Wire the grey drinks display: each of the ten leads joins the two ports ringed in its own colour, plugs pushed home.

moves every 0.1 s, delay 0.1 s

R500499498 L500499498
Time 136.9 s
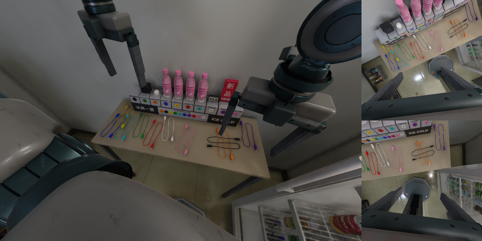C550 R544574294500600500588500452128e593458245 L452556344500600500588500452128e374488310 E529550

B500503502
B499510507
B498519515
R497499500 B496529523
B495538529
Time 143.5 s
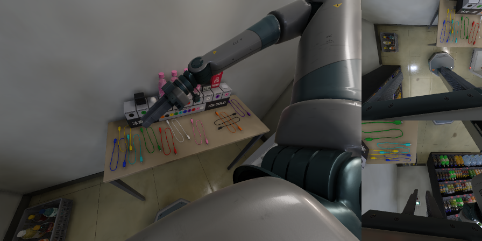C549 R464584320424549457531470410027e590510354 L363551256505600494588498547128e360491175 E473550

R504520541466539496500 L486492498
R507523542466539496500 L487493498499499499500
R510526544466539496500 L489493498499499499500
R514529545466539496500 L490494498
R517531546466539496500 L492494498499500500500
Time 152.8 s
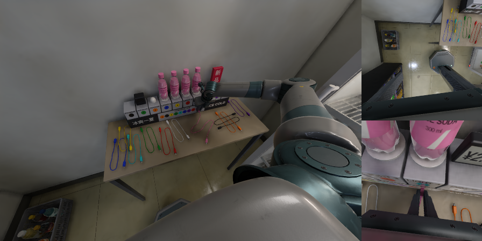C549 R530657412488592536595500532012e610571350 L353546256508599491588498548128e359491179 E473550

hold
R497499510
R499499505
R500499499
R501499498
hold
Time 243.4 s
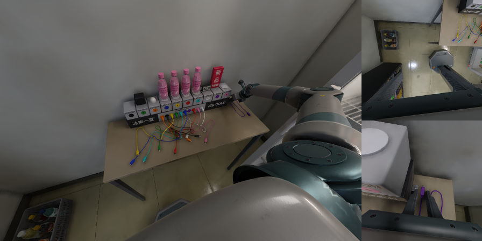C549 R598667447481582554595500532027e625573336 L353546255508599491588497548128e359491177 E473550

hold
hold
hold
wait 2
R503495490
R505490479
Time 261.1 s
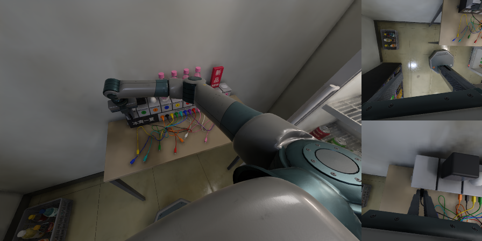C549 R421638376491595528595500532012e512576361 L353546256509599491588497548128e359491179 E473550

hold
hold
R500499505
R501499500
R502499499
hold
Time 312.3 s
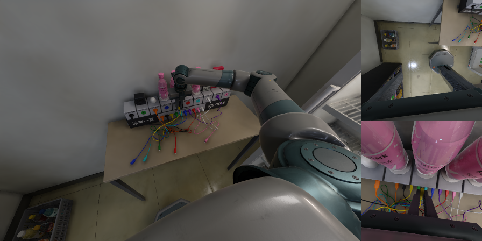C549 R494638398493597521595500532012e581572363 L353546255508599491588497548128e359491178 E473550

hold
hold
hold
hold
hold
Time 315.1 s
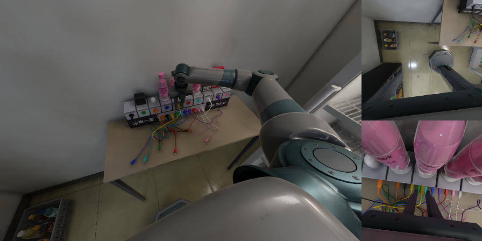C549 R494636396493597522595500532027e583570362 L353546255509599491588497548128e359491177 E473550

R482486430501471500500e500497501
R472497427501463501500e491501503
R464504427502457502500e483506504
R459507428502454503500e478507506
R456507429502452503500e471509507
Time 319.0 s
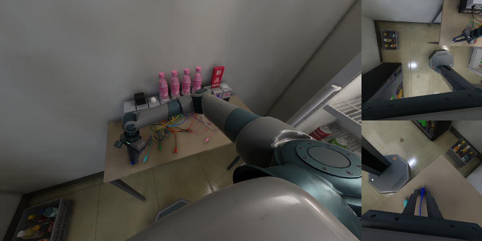C549 R432667317484595472414500551027e524591358 L354546255509599491588497548128e360491177 E473550

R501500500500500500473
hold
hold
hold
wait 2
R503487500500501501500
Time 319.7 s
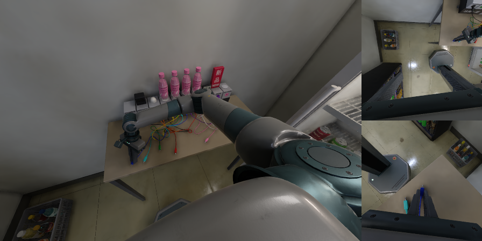C549 R432667317484595472414500551012e524591358 L354546255509599491588497548128e360491178 E473550

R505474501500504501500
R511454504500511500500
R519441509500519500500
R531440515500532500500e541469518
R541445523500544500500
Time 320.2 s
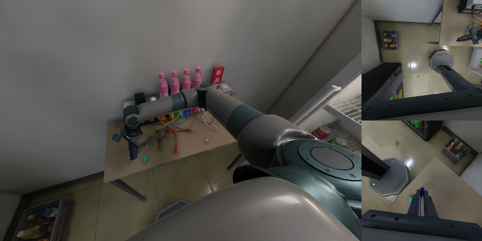C549 R434656318480595474420500560013e529585361 L354546255509599491588497548128e360491177 E473550

R549456528499553500500
R551464531499557500500
R551471536499558500500
R549476542499558500500
R547482550499558500500
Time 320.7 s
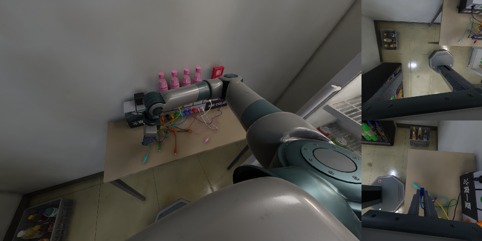C549 R454636331467594496486500599012e552577366 L353546255509599491588497548128e360491177 E473550

R546487559500558500500
R544492567500558499500
R542496572500557500500e529495496
R538500575500555500500
R534502576501552500500
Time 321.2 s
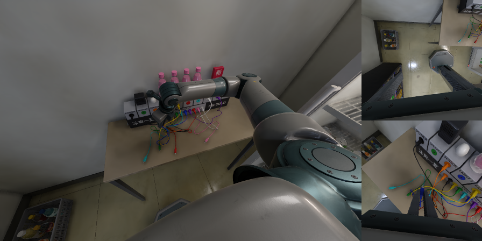C549 R470632354473595518557501582012e570575365 L353546255509599491588497548128e359491177 E473550

R524507572501544500500
R514511566501535499500
R504512552501522500500
R498511537501512500500
R496508521501505500500
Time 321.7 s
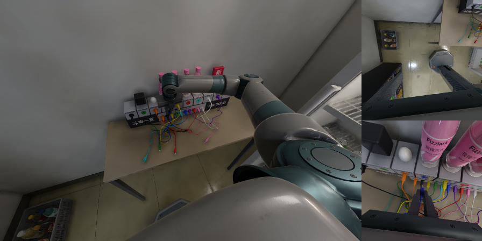C549 R479635383489595530593500536012e572576364 L353546255509599491588497548128e360491177 E473550

R497504510
hold
R500500501
hold
hold
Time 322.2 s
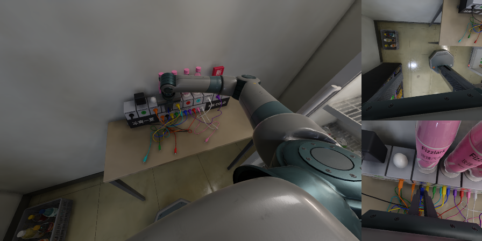C549 R477637389490595531595500532012e569577365 L353546255509599491588497548128e360491177 E473550

hold
hold
R501499501
R500500502
R500500504
R499499505
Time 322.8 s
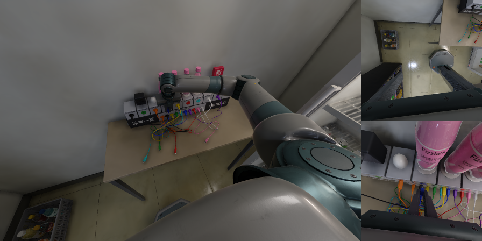C549 R477638389490595531595500532012e569577365 L353546255509599491588497548128e360491177 E473550

R498499507
R498499509
R497499511
R497500513e495496502
R497500513501501501500
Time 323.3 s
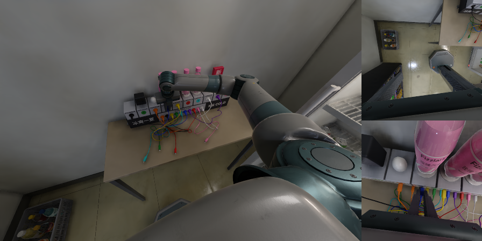C549 R476638392490595530595500532012e568577365 L353546255509599491588497548128e359491178 E473550

R497500511
hold
hold
hold
R500499504
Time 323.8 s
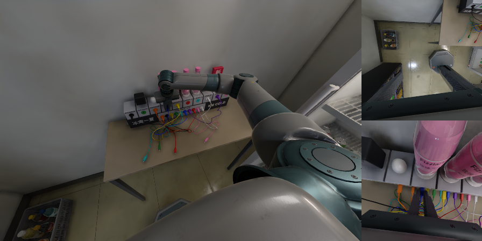C549 R475638394491595529595500532012e566576367 L353546256509599491588497548128e359491179 E473550

R502499500
R502499499
R502499499
hold
hold
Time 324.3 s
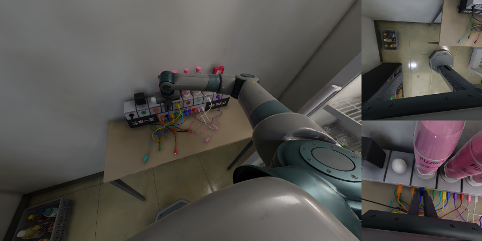C549 R476638392490595530595500531012e568576365 L353546255509599491588497548128e360491178 E473550

hold
hold
R501499499500500500515
hold
hold
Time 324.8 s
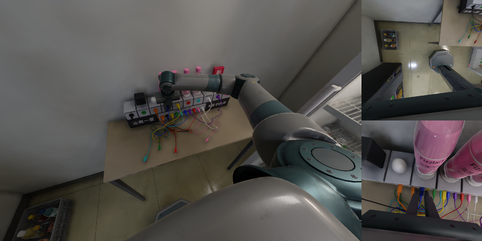C549 R476638392490595531595500531027e568576365 L353546255509599491588497548128e360491177 E473550

hold
R502494496
R504484491
R505475477501495500500
R505471458500487500500
R503477440500475500500
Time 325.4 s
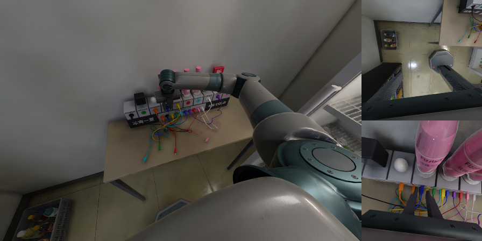C549 R477634389489595531595500532027e569575365 L353546255509599491588497548128e360491177 E473550

R497487430500462500500e515494498
R490497427500452500500e512497498
R485504428499446500500
R482507431499443500500
R481508434499442500500
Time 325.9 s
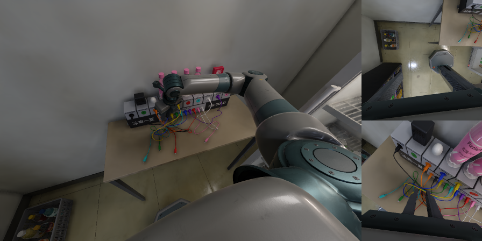C549 R475629363476594522566499575027e574573365 L353546255509599491588497548128e359491177 E473550

R479509438499441500500
R478510443499442500500
R476511449499442500500
R474512455500443500500e465501506
R472513462500443501500
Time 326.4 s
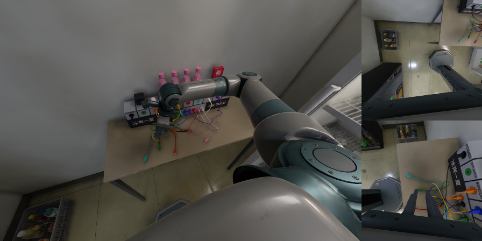C549 R466633339468595497490500599027e568574366 L353546255509599491588497548128e359491177 E473550

R471515467500443501500
R469520471499442501500
R469527473499442500500
R472534478500449501500
R479541483500461501500
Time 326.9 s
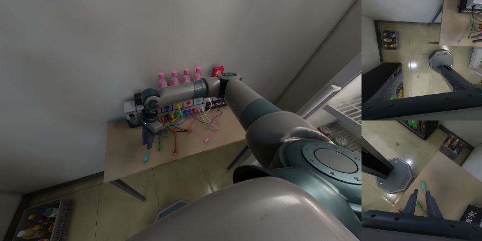C549 R453641325481595474420501560027e548576366 L353546255508599491588497548128e360491177 E473550

R487539490500475501500
R494533495501486501500
R498522498501493501500
R500512499
R500505499
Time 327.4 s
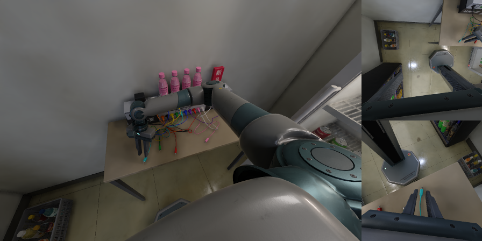C549 R448654320492594468404501527027e535584363 L354546255509599491588497548128e360491177 E473550

hold
hold
hold
hold
R503506501
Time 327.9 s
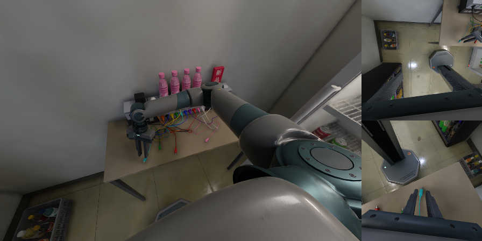C549 R447657320492595469403500525027e535585363 L353546255509599491588497548128e360491177 E473550

R503512501
R503520502
R503524502
R502522501
R502518500e498507497
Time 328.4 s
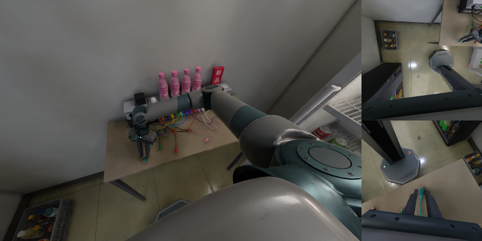C549 R448663321492595468403500525027e535588362 L353546255509599491588497548128e360491177 E473550

R501511500
hold
hold
hold
R501500500500500500473
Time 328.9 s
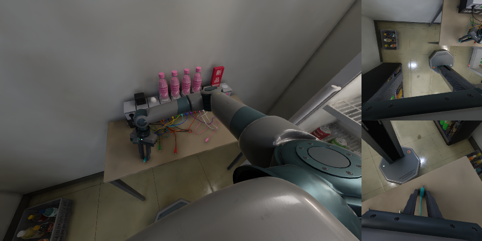C549 R448667321492595469403500525027e535590361 L353546255509599491588497548128e360491177 E473550

hold
hold
R501499499
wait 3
R504487500500501500500
R507473502500503500500
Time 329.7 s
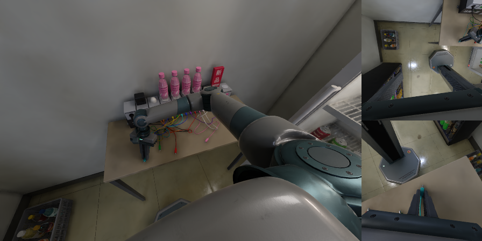C549 R448667321492595468403500525012e535590361 L353546255509599491588497548128e360491177 E473550

R515454506500510500500
R525443510500517500500
R539443516500528500500
R551449522499537500500
R560459527499544500500
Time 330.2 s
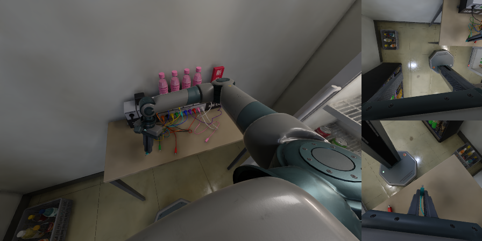C549 R456649325485595472411499546012e546581365 L354546255509599491588497548128e360491177 E473550

R565466530499548500500e592476494
R567470532499550500500e591477486
R568472533499551500500
R568475537499552500500
R567479542500552499500
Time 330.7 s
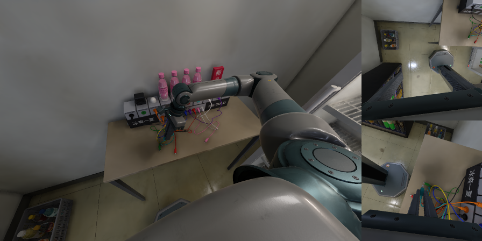C549 R482635339469594488462500592012e583572362 L353546255509599491588497548128e359491177 E473550

R565485549500552499500
R563491555500550499500
R560497560500549500500
R557500563500548500500
R556502564500547500500
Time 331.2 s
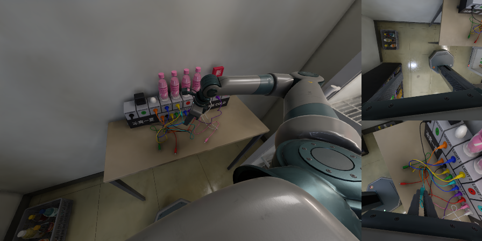C549 R507631361469595510533501595012e611565349 L353546255509599491588497548128e359491178 E473550

R555503565501547499500e522490484
R553504567501546499500
R548506568501545499500
R537510567501539500500
R523514562501532500500
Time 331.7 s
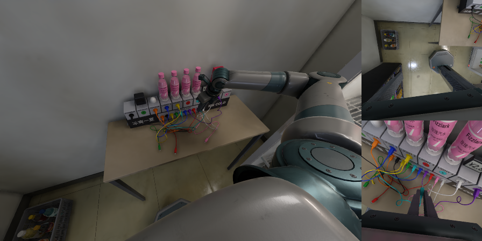C549 R528632389482595526584501555012e621562343 L353546255509599491588497548128e359491178 E473550

R509514550501521500500
R500512536501513499500
R496507521
R497503511
hold
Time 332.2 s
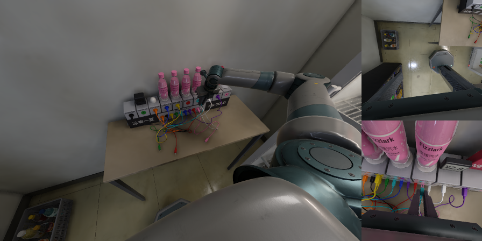C549 R532637405490595530595500532012e615565347 L353546255508599491588497548128e359491177 E473550

hold
hold
R500500499
hold
hold
R500499499
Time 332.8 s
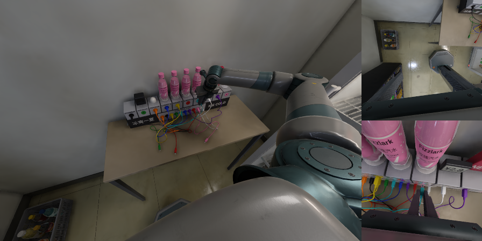C549 R531638407490595531595500532012e614566347 L353546255509599491588497548128e359491177 E473550

hold
R499499499
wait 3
R500498500
R499498501
R499498503
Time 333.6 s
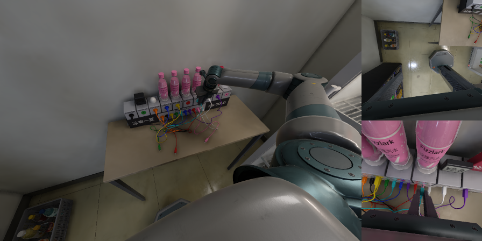C549 R531638407490595531595500532012e614566348 L353546255508599491588497548128e359491177 E473550

R498499504
R498499506
R497499508
R496499511
R496499513
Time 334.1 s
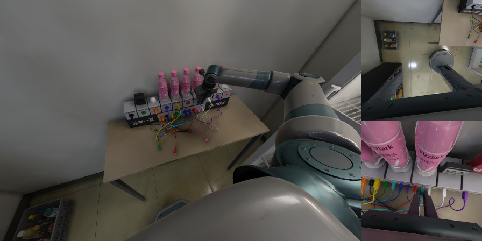C549 R530638409490595531595500532012e612566349 L353546255508599491588497548128e359491177 E473550

R496499512501500501500
R497499511
hold
hold
hold
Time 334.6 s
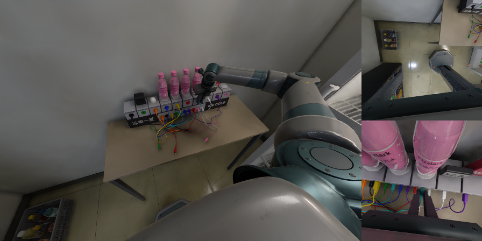C549 R529638411490595529595500532012e610567351 L353546256508599491588497548128e359491179 E473550

R499499503
R501499499
R501499498
hold
hold
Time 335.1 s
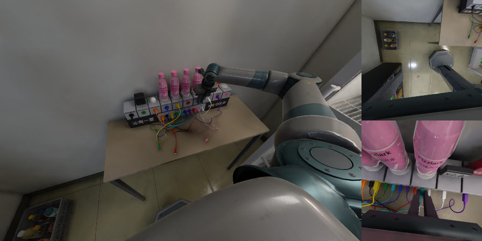C549 R530638410490595530595500531012e611567350 L353546256509599491588497548128e359491178 E473550

hold
hold
hold
R500498498500500500515
hold
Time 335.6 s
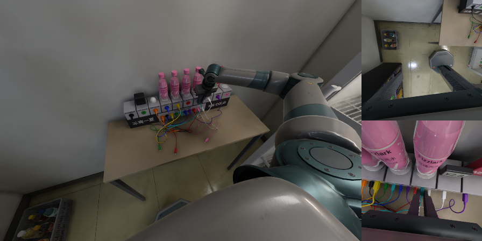C549 R530638410490595531595500531012e612566349 L353546255508599491588497548128e359491177 E473550

hold
hold
R502494496
R503484490
R502475476501494500500
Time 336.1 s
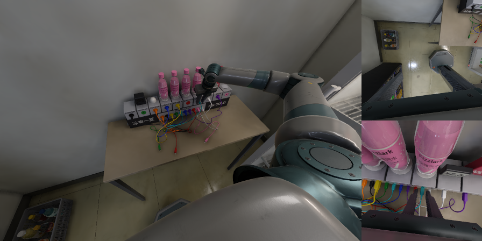C549 R530637409490595531595500531027e612566349 L353546255509599491588497548128e359491177 E473550

R499472456500484500500e522484486
R491477439500471500500
R481487431500458500500
R471497432500448500500
R464504437499443500500
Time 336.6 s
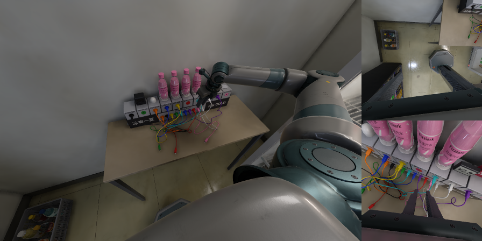C549 R528628393482594528583499555027e619561344 L353546255508599491588497548128e359491177 E473550

R460506442499441500500
R457507445499441500500
R457507447499441500500e474507520
R457507449499441500500e468509524
R457507452499441501500e457510528
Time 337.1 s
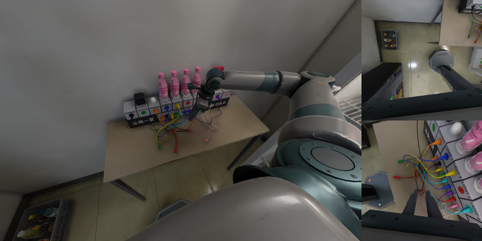C549 R510631366468595503508500600027e616563346 L353546255508599491588497548128e359491178 E473550

R456509455500441501500e450512530
R455510459500441501500
R454511463500441500500
R453512466500441500500
R452512468500441500500
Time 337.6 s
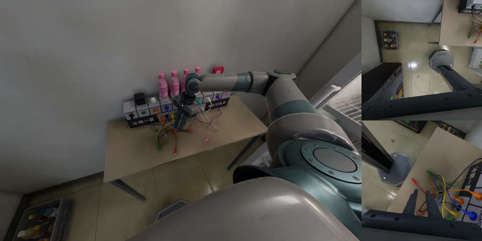C549 R492635349477595478431500572027e595568358 L353546255508599491588497548128e359491177 E473550

R451515469500441500500
R451519470500442501500e407513516
R456526473500447501500
R464533479500456501500
R475535486500469500500
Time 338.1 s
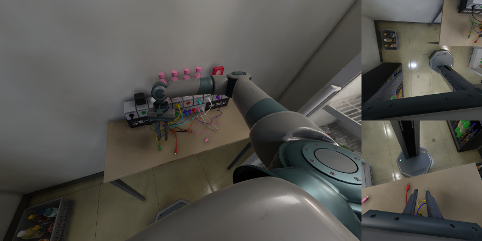C549 R472644337501594467400500500027e560574366 L353546255508599491588497548128e360491177 E473550

R486531492500481500500
R493521496501490501500
R498513498
R500506499501498501500
hold
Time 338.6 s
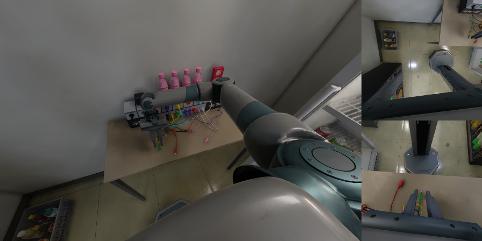C549 R467654334508595468403500476027e546581365 L354546255509599491588497548128e360491177 E473550

hold
hold
hold
hold
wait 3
R502499500
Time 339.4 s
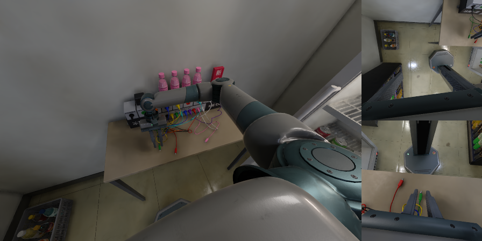C549 R467654335508595469403500476027e546581365 L353546255509599491588497548128e360491177 E473550

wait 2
R501506505
R500513510
R499523514
R499528514
R500528509
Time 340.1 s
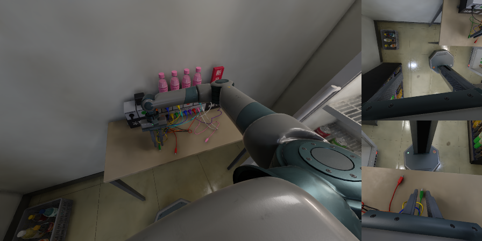C549 R466659338508595469403500476027e545582365 L353546255509599491588497548128e360491177 E473550

R501524504
R501516501
R501509500
hold
hold
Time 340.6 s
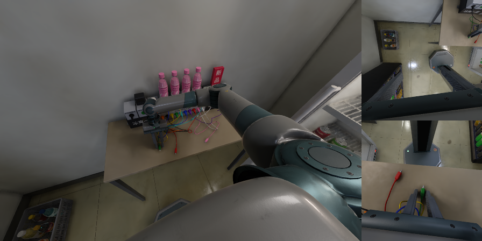C549 R466667340508595469403500475027e544587363 L353546255509599491588497548128e360491177 E473550

hold
R501499500500500500473
hold
hold
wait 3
R495490496500503500500
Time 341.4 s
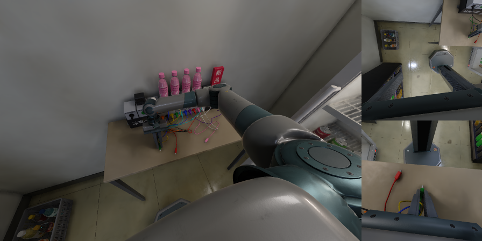C549 R466667340508595469403500476012e544587363 L353546255509599491588497548128e360491177 E473550

R487480492500507500500e492490503
R477463489500516500500
R470451487500527500500
R471448491500539501500
R477452497499548501500
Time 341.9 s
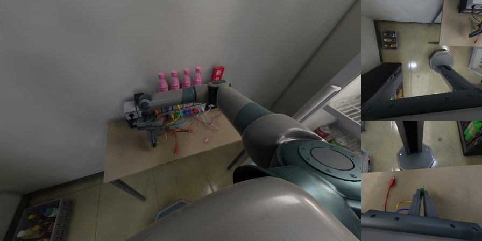C549 R458656336502595468400501496012e542583364 L353546255509599491588497548128e360491177 E473550

R486460503499554501500
R491465507499556500500e525489504
R493469509499557500500e524488504
R493472511499557500500
R494475513500557500500
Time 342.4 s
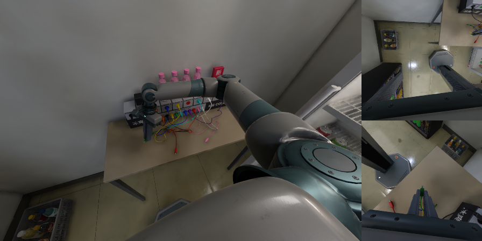C549 R452640338479595476425500566012e550578366 L353546255509599491588497548128e360491177 E473550

R494478516500557500500
R495483519500557500500
R495487522500557501500
R495492525500557501500
R495495528500557501500
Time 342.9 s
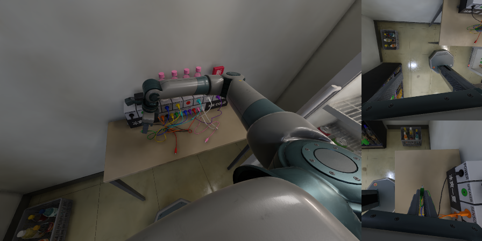C549 R449632346468595499496500600012e553575367 L353546255509599491588497548128e360491177 E473550

R495498531500557500500
R495499532500557500500
R494501535500557500500e467506497
R493503538501556500500e465506496
R491507544501549500500e466506495
